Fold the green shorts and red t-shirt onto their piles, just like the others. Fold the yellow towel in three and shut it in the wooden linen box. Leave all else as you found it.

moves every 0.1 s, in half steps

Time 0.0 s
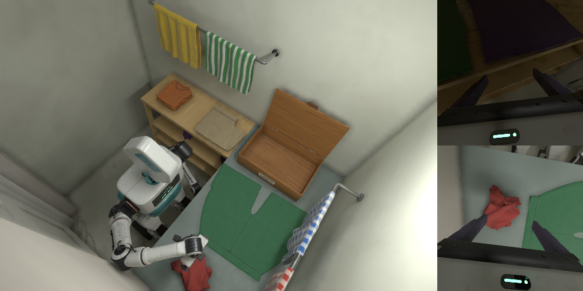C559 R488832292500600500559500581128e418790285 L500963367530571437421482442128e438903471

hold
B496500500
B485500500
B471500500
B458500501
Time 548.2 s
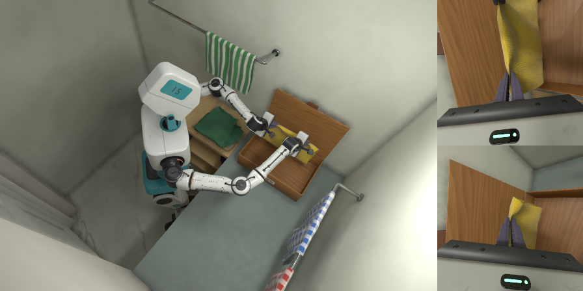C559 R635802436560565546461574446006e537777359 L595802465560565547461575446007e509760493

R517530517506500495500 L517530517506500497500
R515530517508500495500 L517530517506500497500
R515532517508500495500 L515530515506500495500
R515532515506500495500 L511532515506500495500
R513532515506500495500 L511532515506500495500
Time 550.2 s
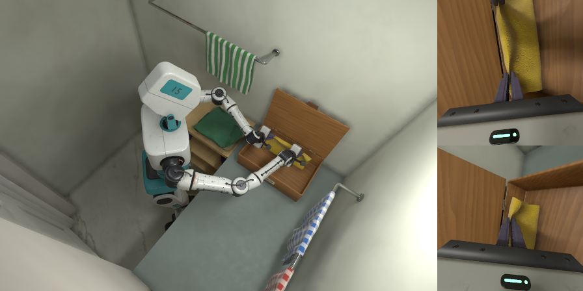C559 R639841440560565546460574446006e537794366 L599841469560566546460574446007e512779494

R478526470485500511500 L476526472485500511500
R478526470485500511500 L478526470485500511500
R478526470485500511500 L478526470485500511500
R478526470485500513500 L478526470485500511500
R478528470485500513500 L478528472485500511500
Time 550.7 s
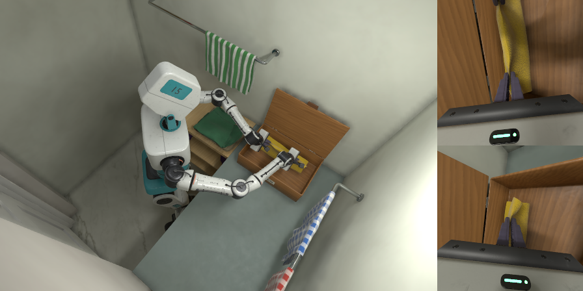C559 R633848432553577537453562437006e537793362 L593848461552577536454561436007e512782495

R478528472485500511500 L478528472485500511500
R478528472485500511500 L478528472485500511500
R478526472485500511500 L480526472485500511500
R478526472485500511500 L478528470485500511500
R478526470485500511500 L478526472487500511500
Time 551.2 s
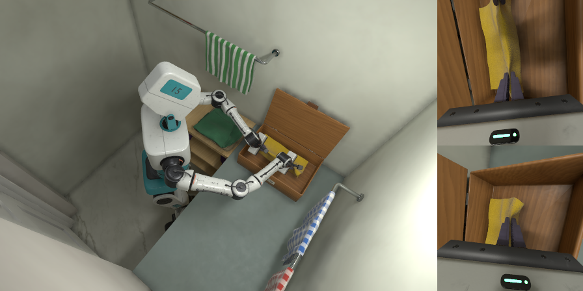C559 R627855424545586525448548429006e537793361 L587855453544586525448547429006e511786495

R478526470485500511500 L478526470487502511500
R478526470485500513500 L478526470485500511500
R478526470485500513500 L478526472485500511500e500510500
R478524472485500511500 L478524472485500511500
R478524472485500511500 L478522472485500511500
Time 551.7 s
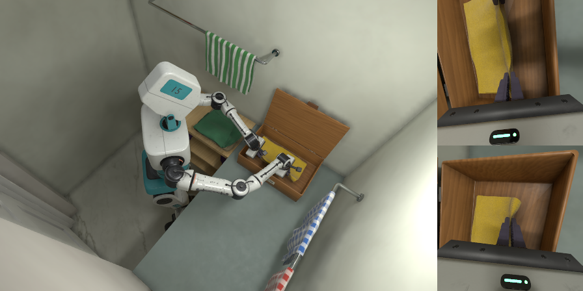C559 R622862417536592515444534424006e537793362 L582862446536592514444534424006e511790495

R482520476487500509500 L482520476487500509500
R486516481489500507500 L486516481491500507500
R489510487492500505500 L491510487494500505500
R495506494496500504500 L495504492
R498502496 L496502498498500502500
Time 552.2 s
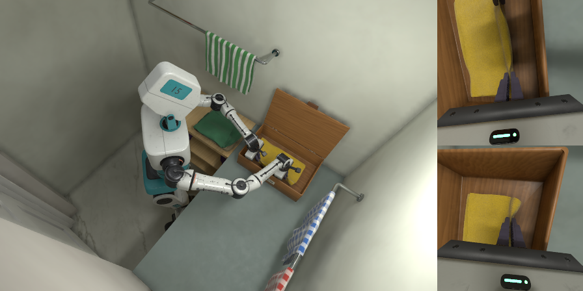C559 R618866412531595507443524422006e537793363 L579865441531595507443524422006e511792495

R498500498 L498502498
hold
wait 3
L498500500
hold
hold
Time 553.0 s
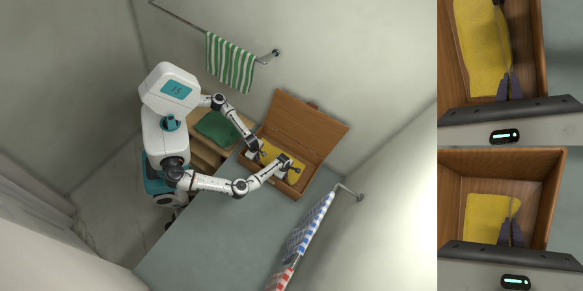C559 R618866412531595507443524422006e537793363 L578866441531595507443524422006e511793495

hold
R500500500500500500520 L500500500500500500520
hold
hold
hold
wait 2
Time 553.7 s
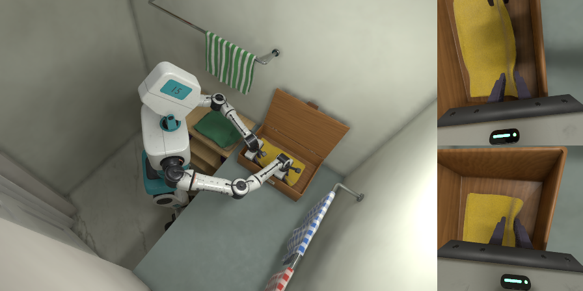C559 R618866412531595507443524422026e537793363 L578866441531595507443524422026e511793495

R500500500
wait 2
R498496500 L498494500
R498490498 L496488500
R496480498 L494480498
R492472497 L494472496
R488462495 L492462495
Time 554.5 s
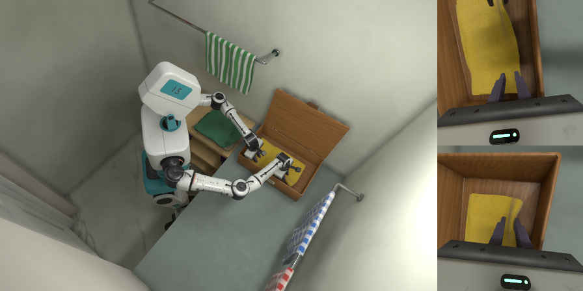C559 R617862411531595507443525422026e537792361 L577861440531595507443524422026e511791496

R488454495500502500500e500472480 L488454497
R490450497502502498500 L488450499504500496500
R490448497504500496500 L490448501506500495500e504464498
R492448497508500495500 L490448499508500495500
R492448497508500495500 L490448501508500495500
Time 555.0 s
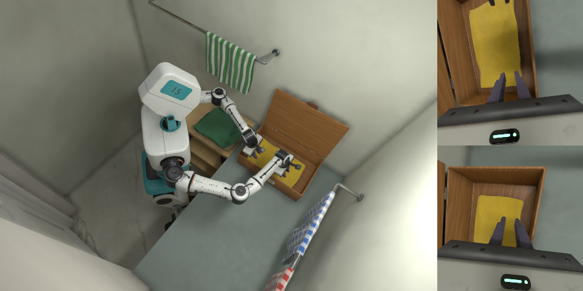C559 R615848410534593510443529423026e536786353 L574848440534593511444529423026e511783497

R492448499508500495500 L488448501508500495500
R494448500506500495500 L490448503508500497500
R496448500506500497500 L490448501506500497500
R498452500508500497500e493478483 L492450503506500495500
R498458500506500497500 L492458505506500495500
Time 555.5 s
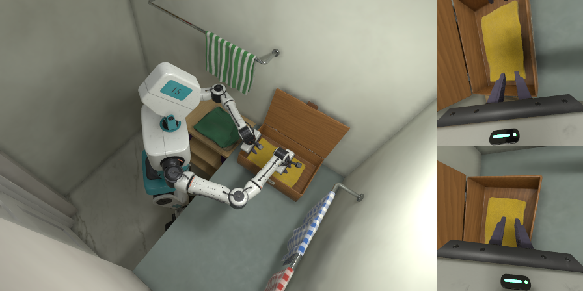C559 R613834410539591517445537426026e534781346 L571833441539591517445537425026e511775496

R498466500504500496500 L494466503506500497500
R500476502504498496500 L496478502
R500488500 L498488502
R500496500 L500494502
hold
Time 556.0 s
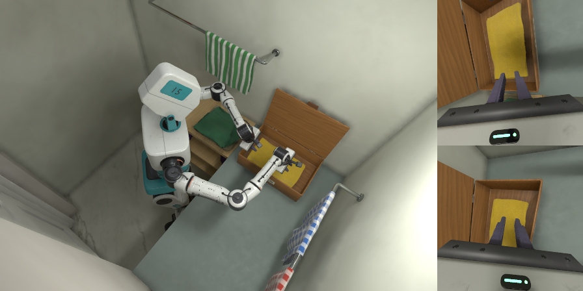C559 R613828410540589520446541426026e533779344 L570828441540589519446540426026e511772496

hold
R500500500
hold
R500496502500500498500 L498500498
R500490502500498494504 L494500498
R500482504499494490500 L490500497e500492500
R501474508497490486508 L486498499500498502500
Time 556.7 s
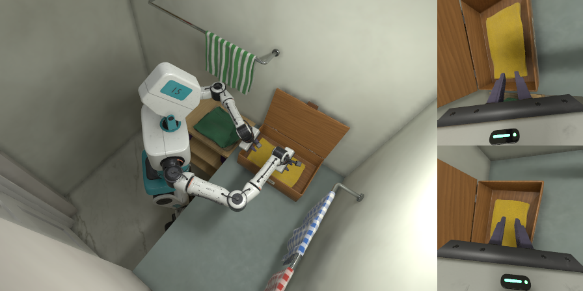C559 R613826411544588520449543425026e533778343 L569828441540589519446540426026e511771496

R501466512498486480500 L480498498498498504500
R503460514498484478513 L474498496498500506500
R505454518498482476500 L472498494498500506500
R504454520498482474504 L474498494498500506500
R504456520496482474500 L474498496498498506500
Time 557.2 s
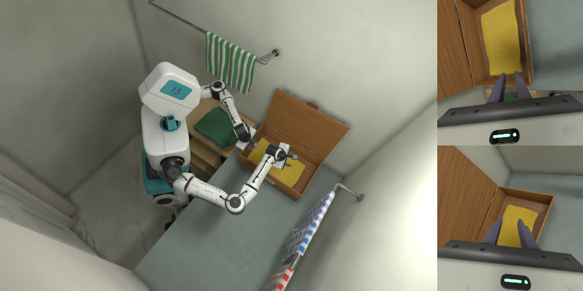C559 R613815415558577526472550418043e531777338 L563827440536592518445536425026e511771498

R506456523496482474505 L472498496498498506500
R508456525498482474500 L474500496498500506500
R508458527498482474504 L474500496498500506500
R508458527498482474500 L474500496498498506500
R508458527498482474505 L474500496498498506500
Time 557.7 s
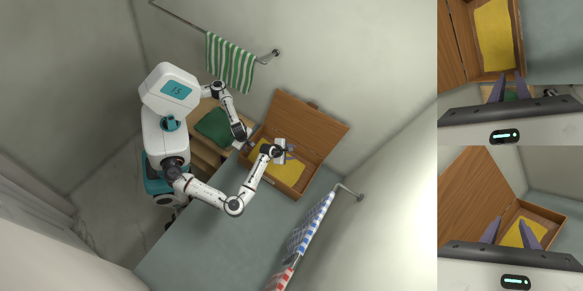C559 R615802422571561536499551414052e529777335 L555827439531594516444532424026e510771499

R508460527498482474500 L474500496498500506500
R508460531496482474504 L474500496498500506500
R510460531496482472500 L474502496498498506500
R510460531498482472500 L474502496496498506500
R510464531498482474500 L474500494496500506500
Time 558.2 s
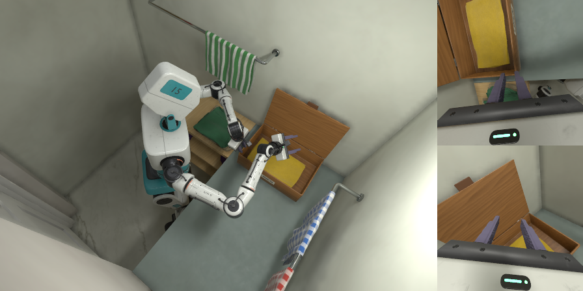C559 R617792429577545546524546414061e529777335 L549827437527595514443527422026e510772500

R509464535498482474505 L474500496498500506500e500496500
R511462537498482474500 L476502496500498506500e498488502
R513462537498482474500 L476502496497498508500e498488504
R515464539498482474500 L474502496497500508500e500498502
R517466541498482474505 L474502498497500508500e500502504
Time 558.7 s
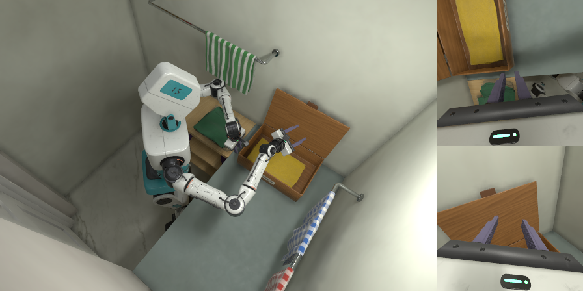C559 R621781441576525560551534421066e531778337 L541827436521597511442521421026e510771501

R516466545496482474500 L474504496497500508500
R518466546496482472500 L476504496498500506500
R518466548498482472500 L474504496498498506500e500500502
R520470548498482474505 L476506498497498508500e498490506
R520470550498482476500 L476506498497500508500e498492506
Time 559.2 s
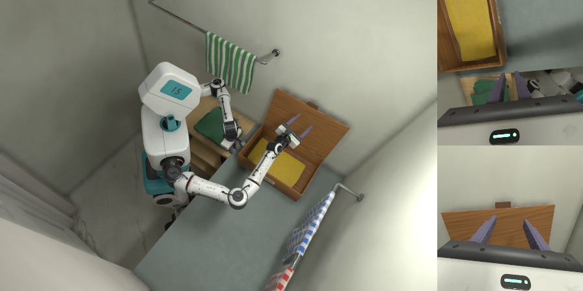C559 R625773452570509571569518430076e534776346 L535828435515598509442516420026e510770502

R520472548498484476500 L478504498498500506500e500502504
R517476541498488478500 L480502496498500506500e502510498
R514480531499490482500 L484502497e502508498
R510488521499492490500 L490504499500500504500e500502500
R505492512498496494500 L494502500
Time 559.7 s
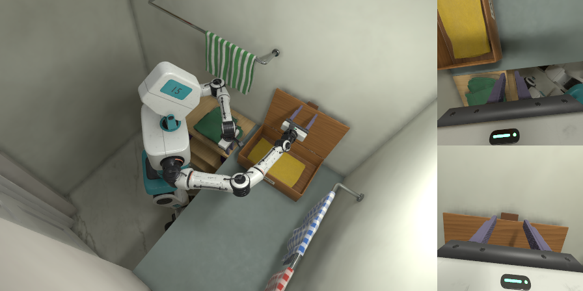C559 R630767463561497579579502439076e536765358 L530829434510599507441512420026e510771503

R502496506500498496500
hold
hold
R500500500
hold
R502500502
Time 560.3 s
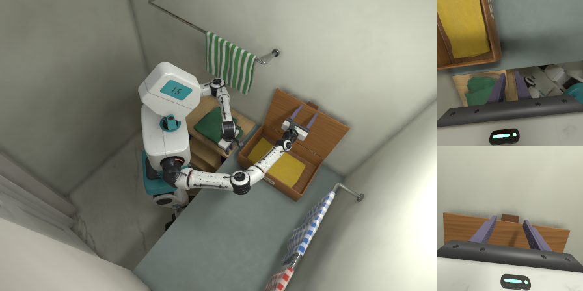C559 R630766465559496580580500441076e536765359 L529829434509599507441511420026e510771503

R504500502
R505500506
R505500508
R505500508
R507498507
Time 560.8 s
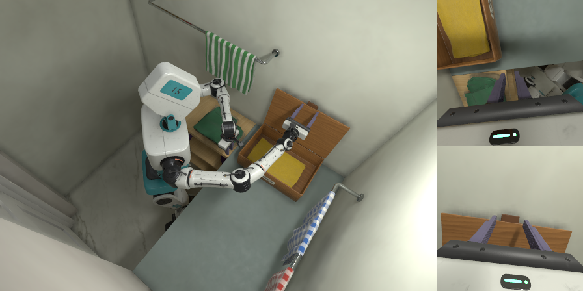C559 R631766466559496580580500441076e536764362 L529829434509599507441511420026e510771503

R507498511
R507500511
R507500509500500502500
R507500507
R507498509500500500497
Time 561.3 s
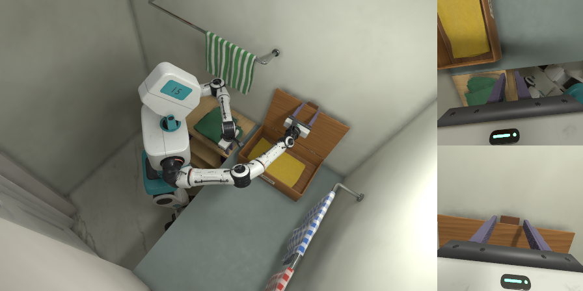C559 R634766469559497580581500441076e536763366 L529829434509599507441511420026e510771503

R507500509500500500497
R507500509
R507500509
R505500510
R507500509
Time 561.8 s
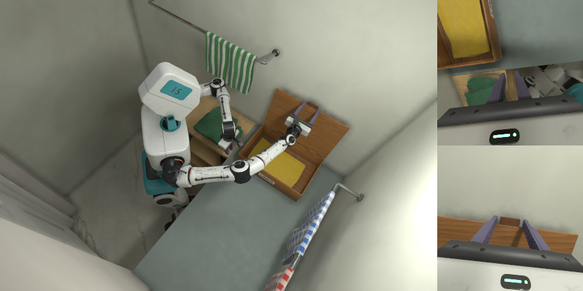C559 R635766471559497581581500441073e536762371 L529829434509599507441511420026e510771503

R507500509
R507500509
R507500509
R507500509
R507500507
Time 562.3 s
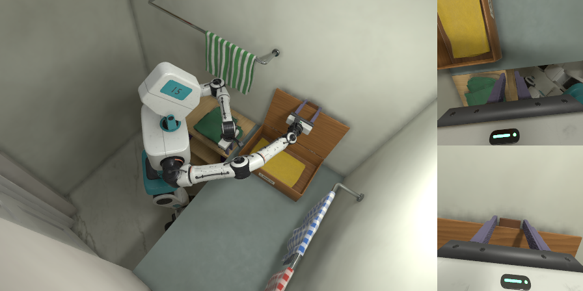C559 R637766474559497581581500441073e536763376 L529829434509599507441511420026e510771503

R505500506
hold
hold
R500500500500500500495
hold
hold
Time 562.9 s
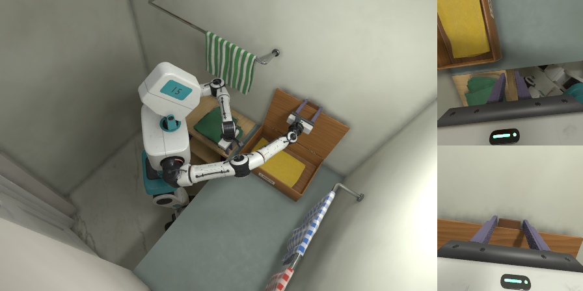C559 R638766474559497581581500441068e536763378 L529829434509599507441511420026e510771503

R500500502500500500495
hold
R500500500500500500495
hold
R500500498500500500495
hold
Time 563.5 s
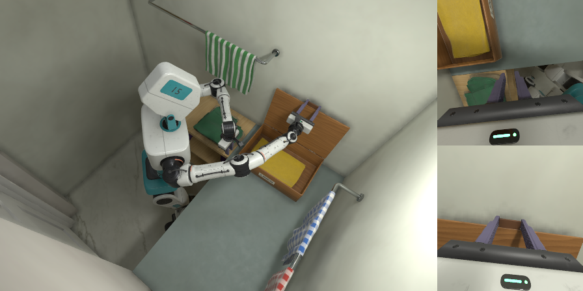C559 R638766475559497581581500441060e536763378 L529829434509599507441511420026e510771503

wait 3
R498500496
R497498494
R491500487
R488498481
R482500474500500500500
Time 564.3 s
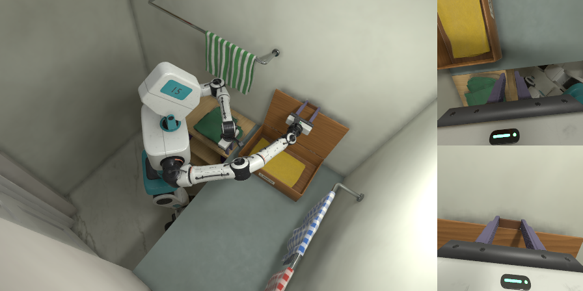C559 R636765472559497581581500441060e536763373 L529829434509599507441511420026e510771503

R478500470
R477500468
R477502466500500500500
R477502468
R477502468502500500500
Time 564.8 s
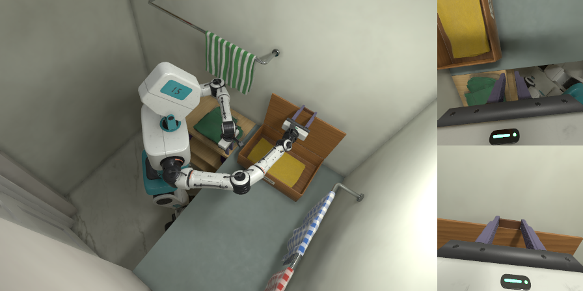C559 R630766464559496581581500441060e536766358 L529829434509599507441511420026e510771503

R477504468
R477504468
R477506468500500500500
R477506468
R477508468
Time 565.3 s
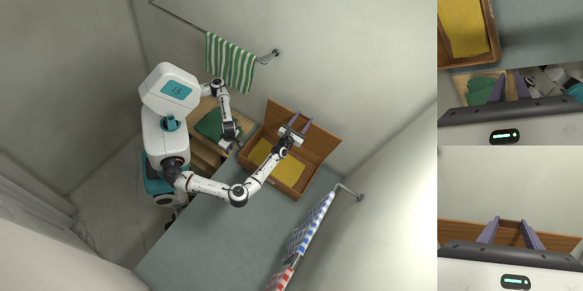C559 R624767456559495580581500441060e533772345 L529829434509599507441511420026e510771503

R477508468
R477508468502502498500
R477510468
R476510470
R478512470
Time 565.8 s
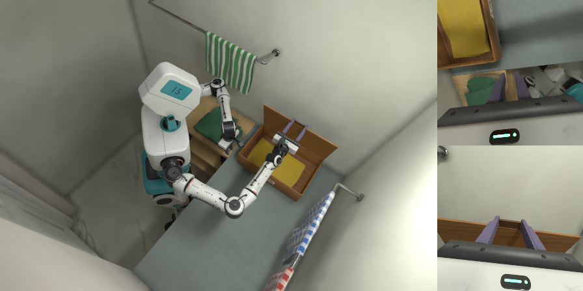C559 R617771446559494580580500441060e529780335 L529829434509599507441511420026e510771503

R478512472
R480512472
R482510476
R486508481
R489506487
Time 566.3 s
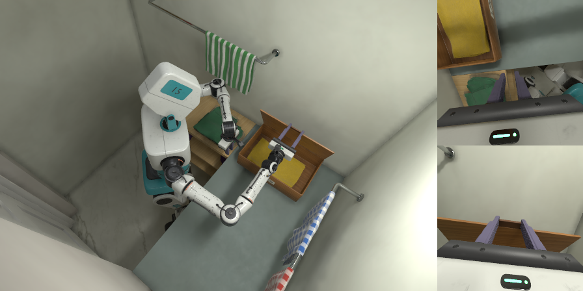C559 R612774440559494580580500441060e525784328 L529829434509599507441511420026e510771503

R493502491
R496500496
R498498498
hold
hold
R496500496
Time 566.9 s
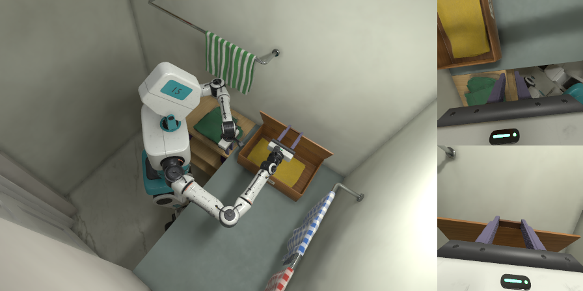C559 R612775439559494580580500441060e524785327 L529829434509599507441511420026e510771503

R495502492
R489504487500500498500
R486508481
R482514474
R478516470500498498500
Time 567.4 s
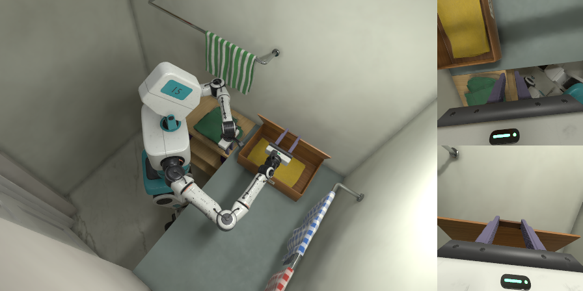C559 R609778435559493580581500441060e521788323 L529829434509599507441511420026e510771503

R477520468
R477522468502500498500
R476522470
R478524470
R478524470
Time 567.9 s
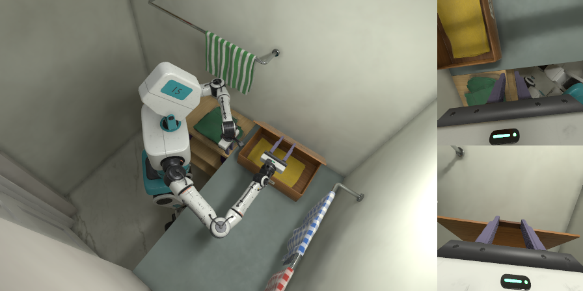C559 R603785427559492580581500441060e514794317 L529829434509599507441511420026e510771503

R478526470
R480528472
R480528472
R480530472500500498500
R480532474
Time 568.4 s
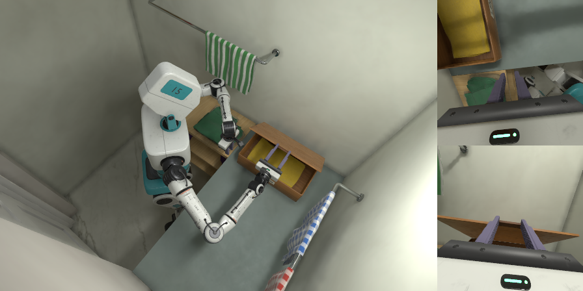C559 R598793421559491580581500441060e507799312 L529829434509599507441511420026e510771503

R482532474
R482532476500500500500e477504486
R484534477e479500486
R484536477e481500488
R484538477500500500500e481506490
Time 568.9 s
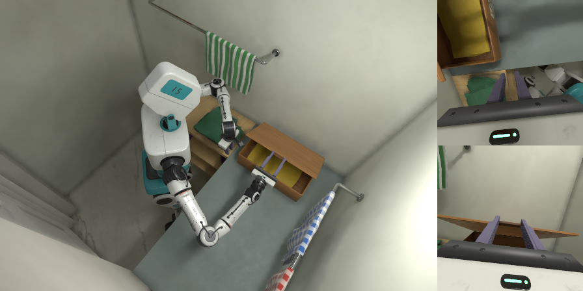C559 R594802415559490580581500441059e501801308 L529829434509599507441511420026e510771503

R484538479e483504491
R486538481500500500500e485504493
R488538481e485504493
R488540481500500500500e488504495
R487542483e490504495
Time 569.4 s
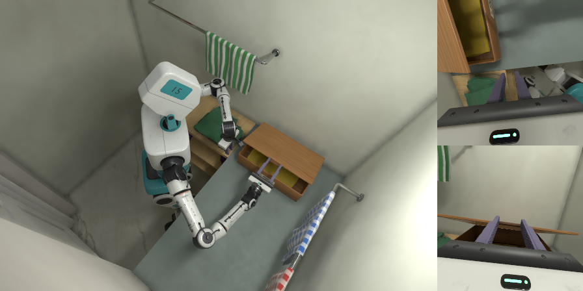C559 R591814410559489580581500441060e497804307 L529830434509599507441511420026e510771503

R487542483500500500500e492504497
R489544485
R491544485
R491546487
R491546487500500500500
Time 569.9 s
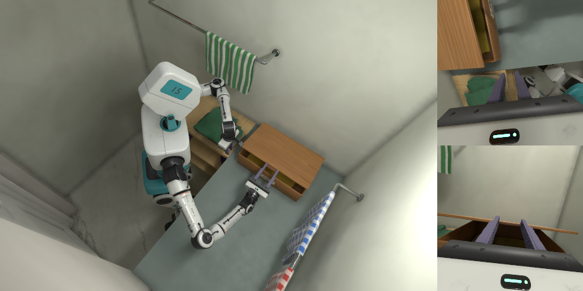C559 R589825407559488580581500441060e496806307 L529829434509599507441511420026e510771503

R493544489
R495538492
R495532492
R497524494
R497516494
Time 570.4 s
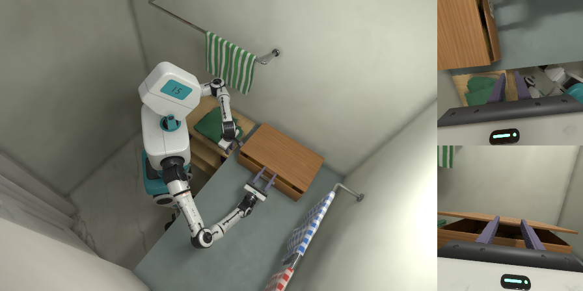C559 R588832406559487580581500441060e496810308 L529829434509599507441511420026e510771503

hold
R498506496
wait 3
R498506496
R498508496
R497510494
